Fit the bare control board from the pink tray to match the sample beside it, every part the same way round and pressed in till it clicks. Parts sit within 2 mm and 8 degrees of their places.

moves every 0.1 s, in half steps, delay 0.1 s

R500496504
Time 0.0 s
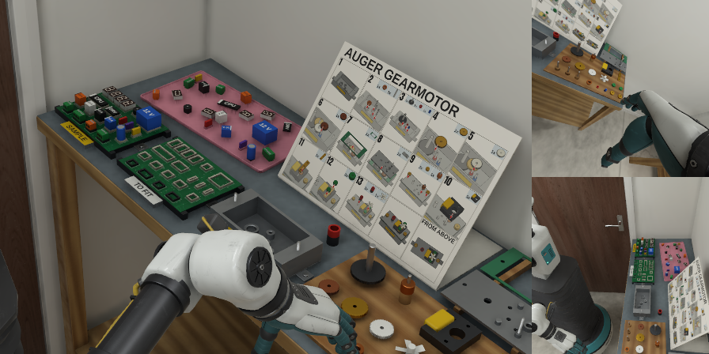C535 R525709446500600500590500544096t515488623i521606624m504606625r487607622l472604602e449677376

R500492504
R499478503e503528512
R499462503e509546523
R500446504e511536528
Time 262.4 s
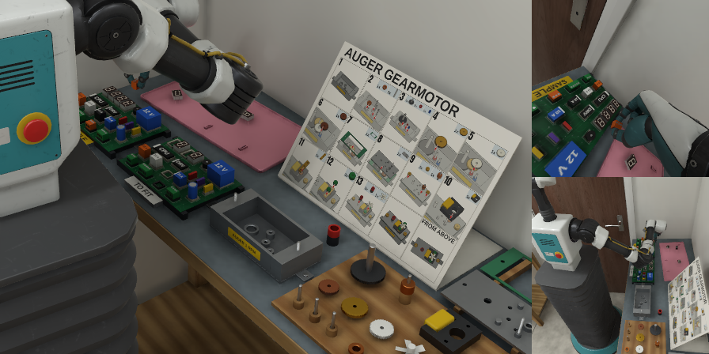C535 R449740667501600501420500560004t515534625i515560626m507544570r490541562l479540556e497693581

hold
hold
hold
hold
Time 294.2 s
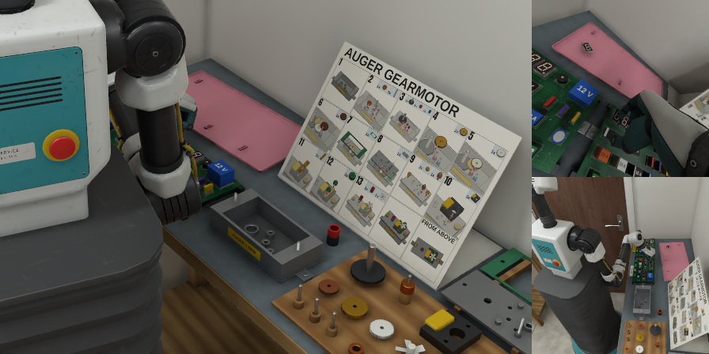C535 R468749630490599491576513564019t515523624i515571625m506543574r491540566l478539559e475722544

R497528493494500501500
R496534491
R494536492
R493536490i499503502
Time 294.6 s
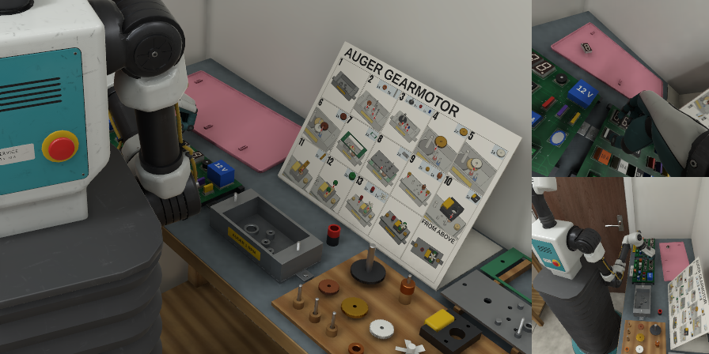C535 R469749630491599492576512564018t515523624i516569624m506544574r491540566l478539559e475722544

R492534488491498504500
Ri499505503
hold
R492536488i499506503
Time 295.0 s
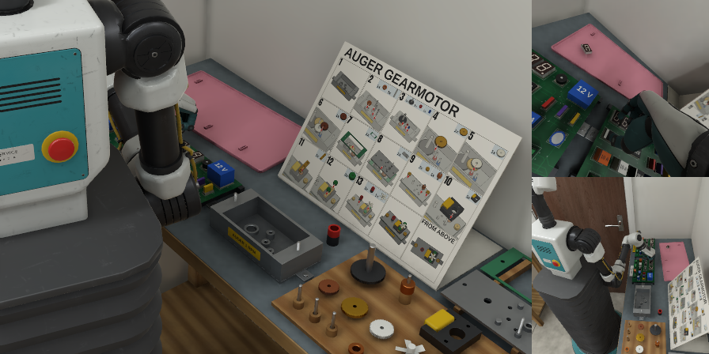C535 R469749630491599493575512565018t515523624i515568625m506544574r491540566l478539559e475722544

R493524490491500504500
R495504494493500503500i499507502
R495492504496496502500i499507502
R496484520498488501500i499507501
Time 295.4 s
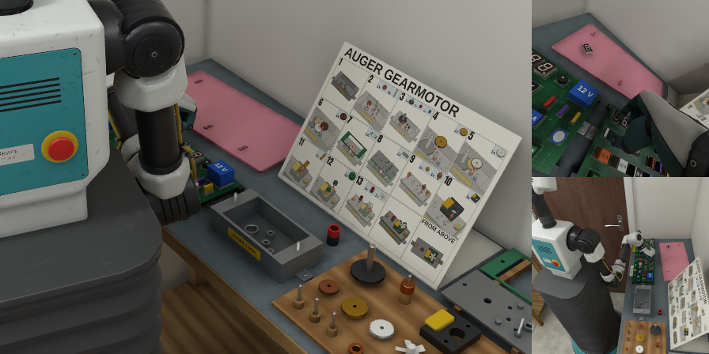C535 R468748630491599491575513565020t515523624i515571627m506544574r491540566l478539559e475722544

R498470547502474499500
R500456580503454496500t500499500i500498499
R500456606505440496500i501496498
R500466622507432497500
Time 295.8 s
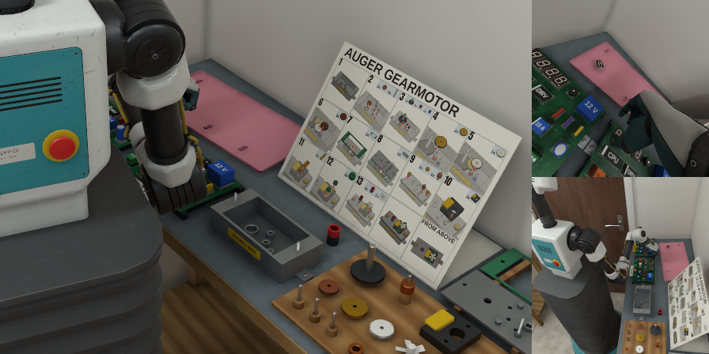C535 R469742645495599491554511584021t515522624i515573626m506544574r491540566l478539559e478718555

R499478629510426498500
R500488631510424498500
R501502623511428499500
R502516616512432501500
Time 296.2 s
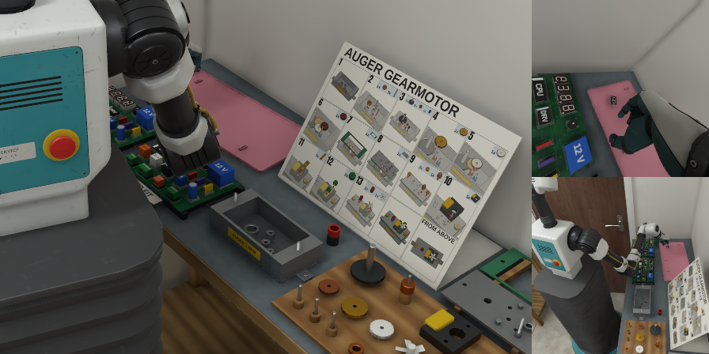C535 R469740671500600495506505600021t515522624i515572625m506544574r491540566l478539559e482709572

R503530594510444502500
R500542564507462501500
R498544534506478499500
R499534512
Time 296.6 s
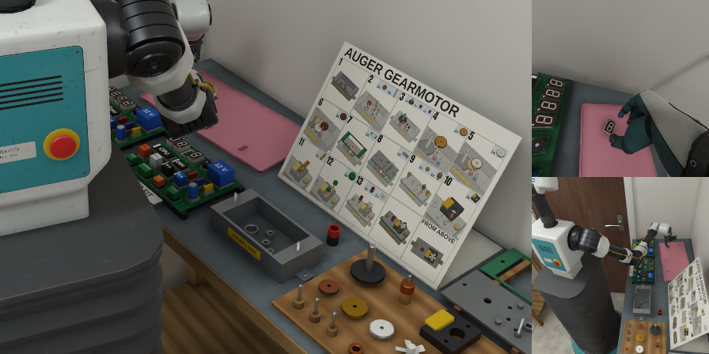C535 R469748686500600499476501597021t515522624i515572625m506544574r491540566l478539559e479701584

R500518500503498501500
hold
hold
hold
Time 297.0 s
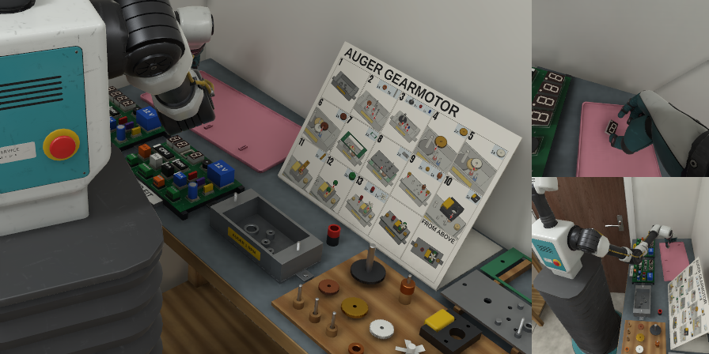C535 R470751687500600500475500597021t515522624i515572625m506544574r491540566l478539559e479701584

R496504495
R495512494
R497518493
R499516494t501505500i500495500
R498510496
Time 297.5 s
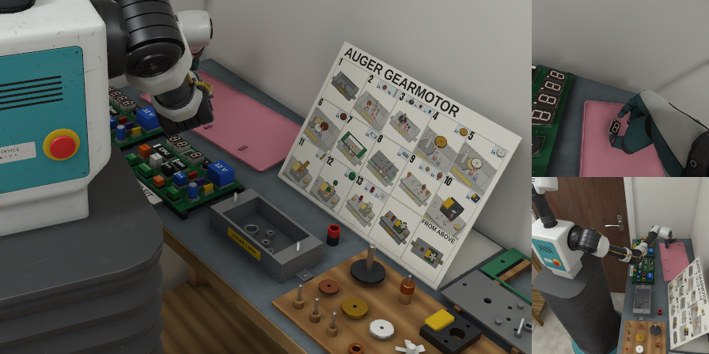C535 R469754686500600500475500597021t515522624i515572625m506544574r491540566l478539559e478701583

R499504498t500505500
Rt500505500i500495500
Ri500495500
Rt500502499i500498499
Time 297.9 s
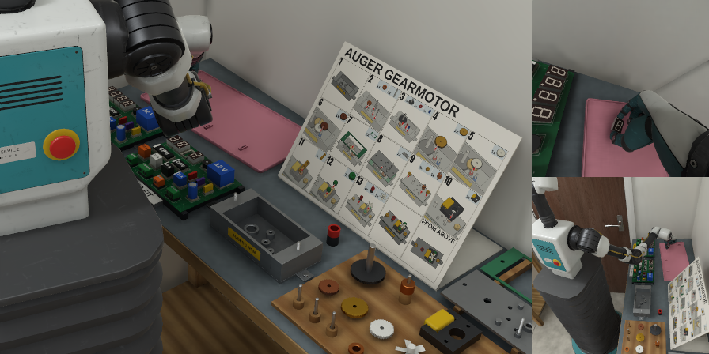C535 R469756686500600500475500597013t515527625i515567626m506544574r491540566l478539559e478701583

Rt500503499i500497499m500500498r499500498l501500499
Rm500500497r500500497l501500498
Rt500505499i500496499m500500497l501500497
Rm500500498r500501498
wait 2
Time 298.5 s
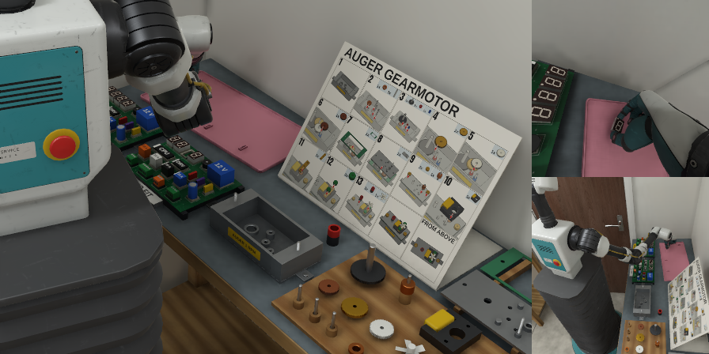C535 R469756686500600500475500597013t515527624i515567625m507544570r490541563l479539556e478701583

hold
hold
hold
R498494496
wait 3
R501488497
R500478496
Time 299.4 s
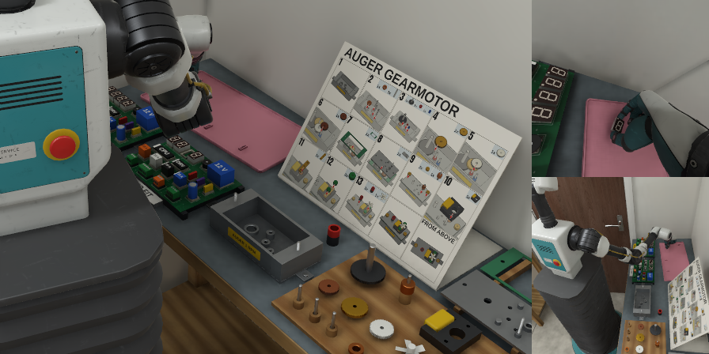C535 R469755686500600500475500597013t515527624i515567625m507544570r490541563l479539556e478701583

R499462494
R499454489500494500500
R503456474500478500500
R507468455500458500500
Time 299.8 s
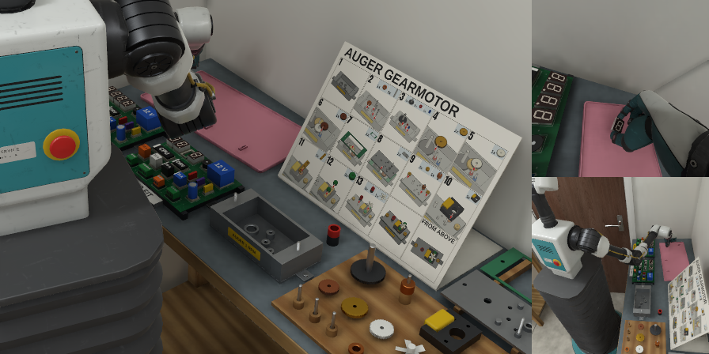C535 R469748685500600500473500596013t515527624i515567625m507544570r490541563l479539556e482702581

R510480433500438500500
R514490418500424500500
R514496409498416501500
R513496407499414503500
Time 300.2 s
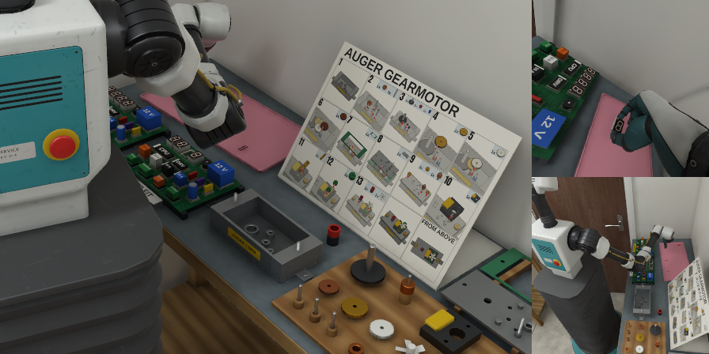C535 R472746671501600500434500575013t515527624i515567625m507544570r490541563l479539556e499701575

R513496407499412503500
R513496407499412503500
R513496407498412501500
R513496407498412501500
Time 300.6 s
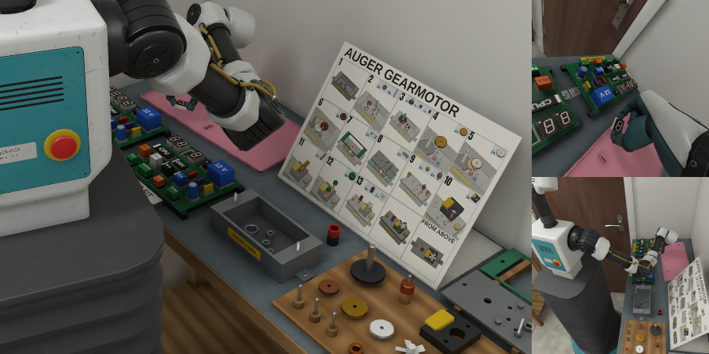C535 R475745653500600500403500525013t515527624i515567625m507544570r490541563l479539556e511697571

R513498407498412501500
R514498409498414501500
R513498412498418501500
R511498421498428501500
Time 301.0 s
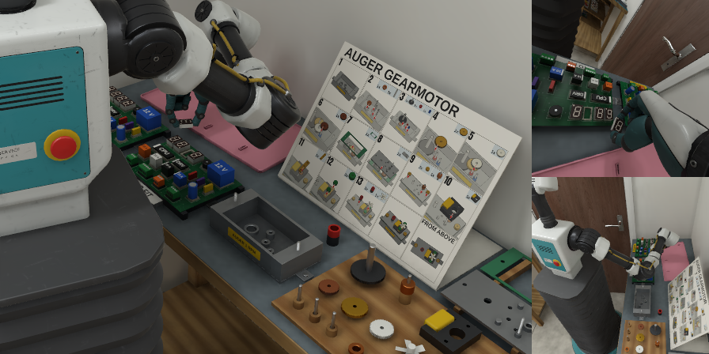C535 R478746635500600501406501465013t515527624i515567625m507544570r490541563l479539556e515695569

R509504440497444499500
R506510462497464499500
R502516481498482501500
R498518492498494501500
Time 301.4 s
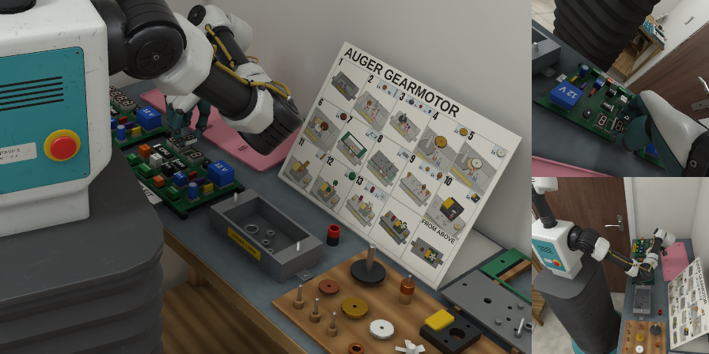C535 R480747625500600500423500436013t515527624i515567625m507544570r490541563l479539556e514697567

hold
R497502499
hold
hold
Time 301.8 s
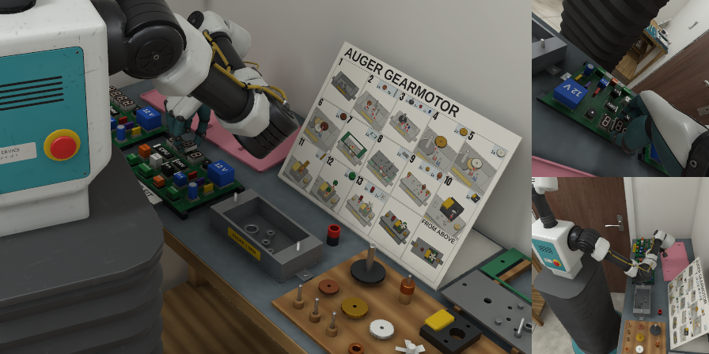C535 R480749624500600499424500435013t515527624i515567625m507544570r490541563l479539556e513698567

hold
hold
hold
R498498501
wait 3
R499502498
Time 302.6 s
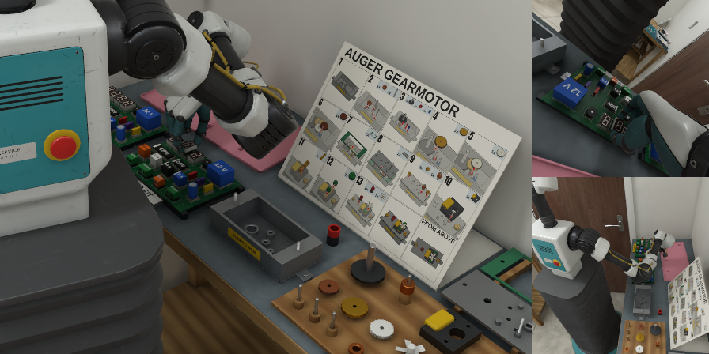C535 R480750625500600499424500435013t515527624i515567625m507544570r490541563l479539556e512698567

R500506496
R500508496
R499506498
R499506498
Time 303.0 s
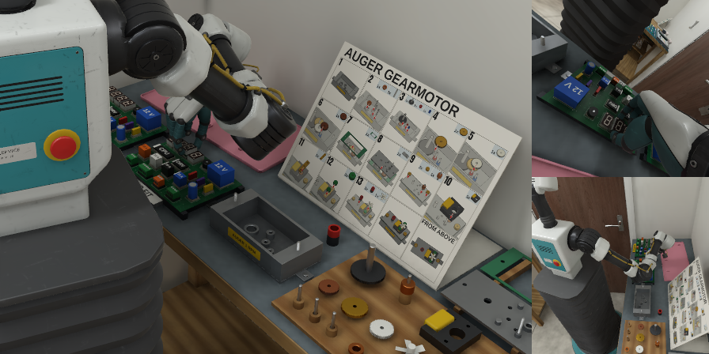C535 R480751624500600499424500435013t515527624i515567625m507544570r490541563l479539556e512699566

R499506498
hold
hold
hold
Rt500502500i500498500
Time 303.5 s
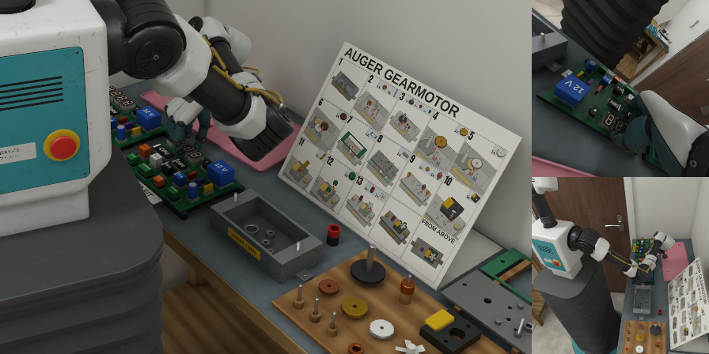C535 R480752624500600499424500435013t515527624i515567625m507544570r490541563l479539556e511700566

R496496497t501500500i500499500
Rt500498500i500502500
R497494499t500496500i500504500
R499486498
R499478498t500497500i500502500
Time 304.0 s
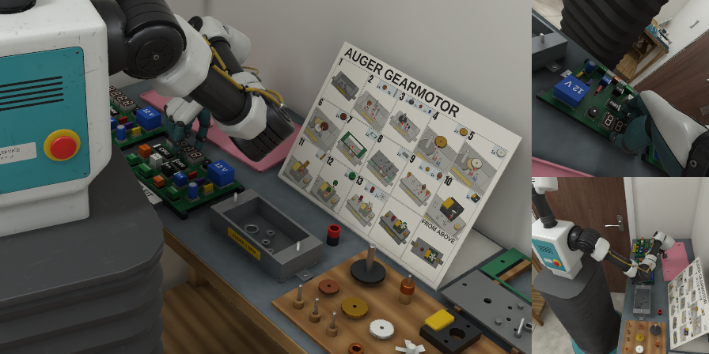C535 R480751624500600499424500435018t515524624i515570625m507544570r490541563l479539556e512699566

R500472500m500500502r500500502l500500502
R502470504
R510478511i500501500m500500502r500500502
R516490519m500500502l500500502
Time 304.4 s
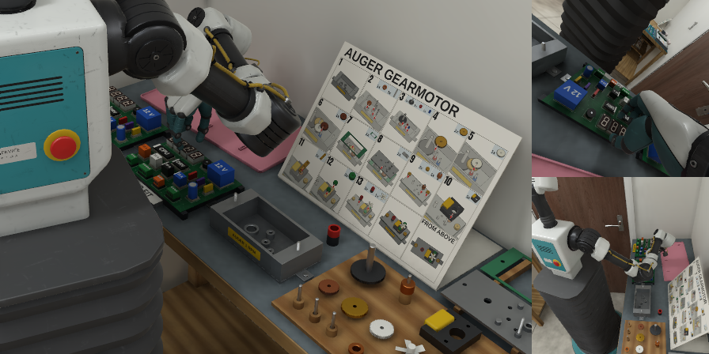C535 R481747625500600499424500435020t515523624i515571625m507544572r490541565l479539558e514697568

R517502521r500499501
R512508516
R506510508502500499500
R501508502
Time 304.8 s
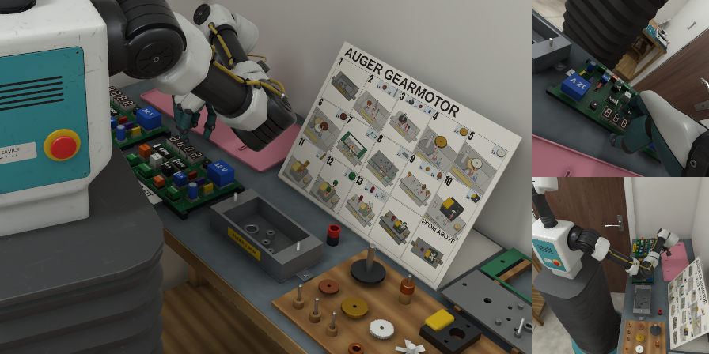C535 R484748629500600499424500435020t515522624i515572625m507543574r490540566l479539560e511697570

R499510498
R498514496500500500500
R499518498
R499524498
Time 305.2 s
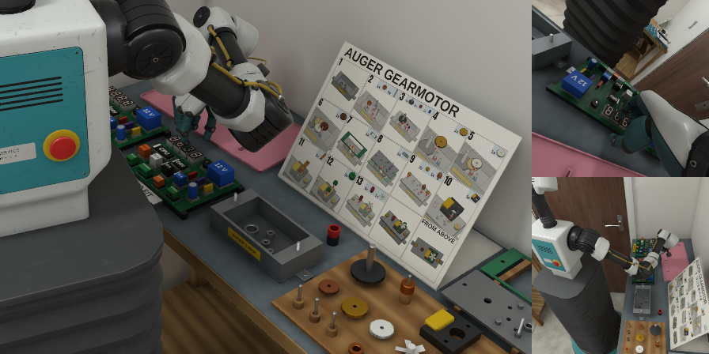C535 R484749629499600500424499435020t515522624i515571625m507544574r490540566l479539560e510697570

R500528500
R500532500
Ri500503502
R502530499501502497500
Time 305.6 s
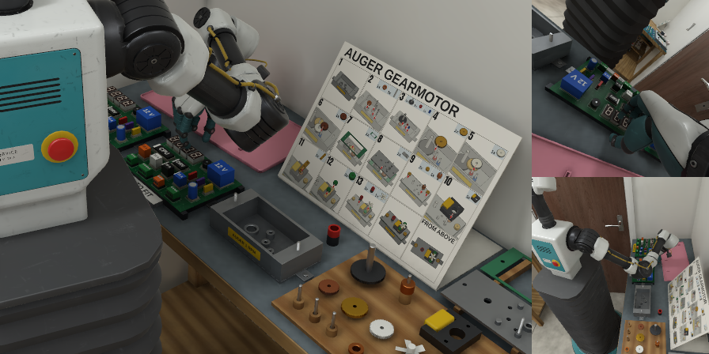C535 R483750629498600499425498434019t515522624i515569624m507544574r490540566l479539560e509698571

hold
Ri499505503
hold
R502520499
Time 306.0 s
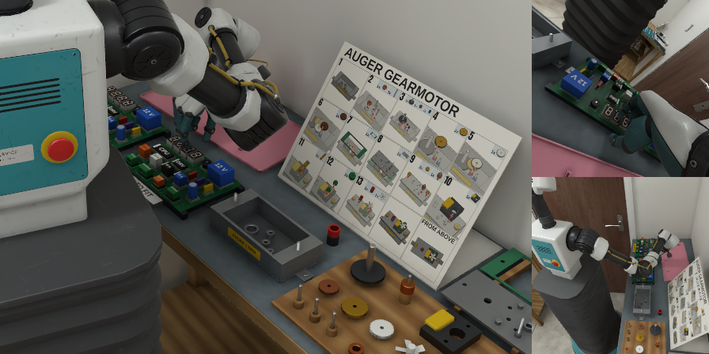C535 R484750629497600498424497435019t515522624i515570625m507544574r490540566l479539560e509697572

R499502498504500494500i500505503
R496488497504502494500i500506502
R490480494503506496500
R481464489503512496500t500491500i500511499
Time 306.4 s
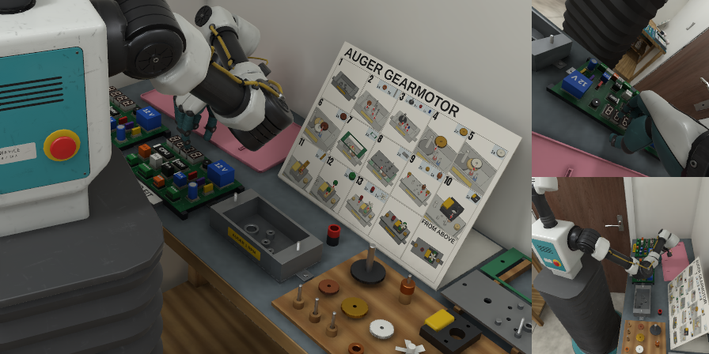C535 R484748629499600499423499436022t515522624i515575627m507544574r490540566l479539560e512697570

R473444484501518497500t500482500i500515498
R465424481502524499500t500483500
R461406479500530500500i500506499
R459404480500530500500
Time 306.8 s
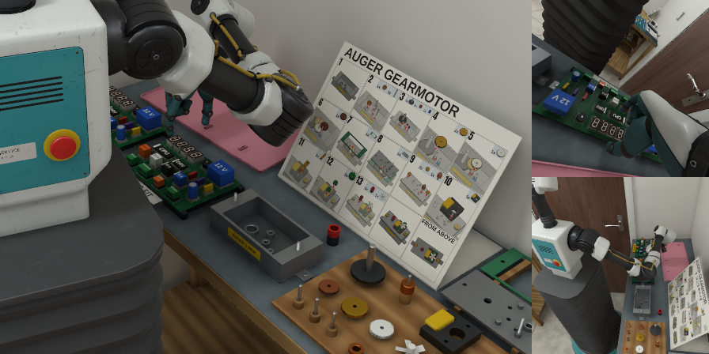C535 R477735626501600500414501449046t515505625i515589625m507544574r490540566l479539560e522689567

R462414480501528502500
R466434485501522502500
R477456489498516501500
R484476494498510501500
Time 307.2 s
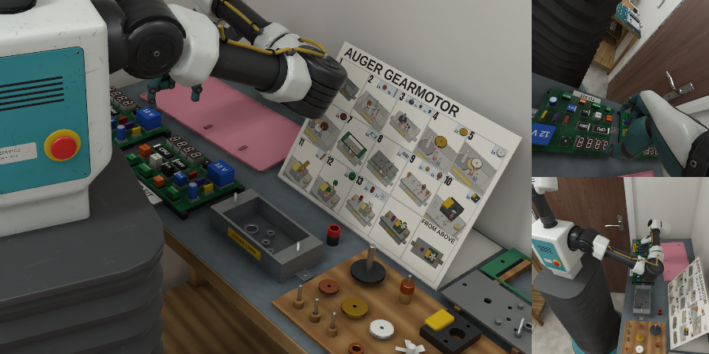C535 R471721622501600500407501463048t515504624i515589625m507544574r490540566l479539560e532676567

hold
R497496499
hold
hold
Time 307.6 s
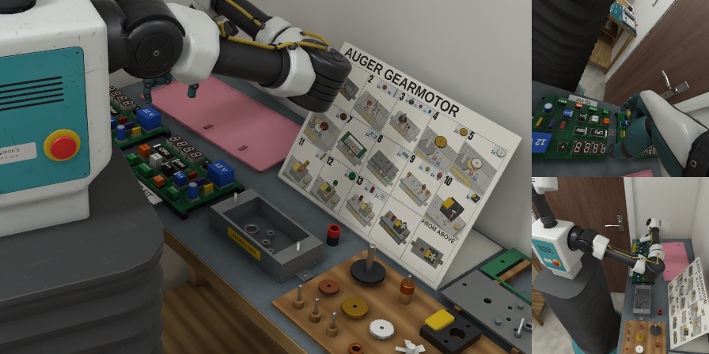C535 R470720622500600500406500465048t515504624i515589625m507544574r490540566l479539560e533674567

hold
hold
hold
hold
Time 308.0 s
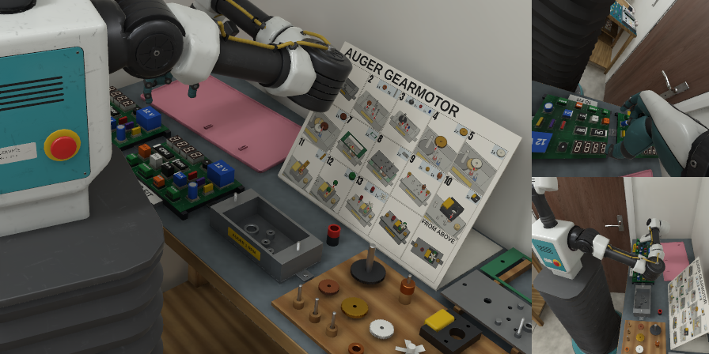C535 R470720622500600500406500465048t515504624i515589625m507544574r490540566l479539560e533674567

hold
hold
hold
hold
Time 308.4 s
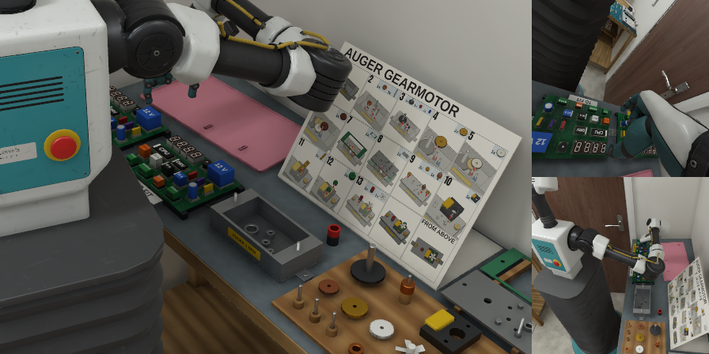C535 R471720622500600500406500465048t515504624i515589625m507544574r490540566l479539560e533674567

done
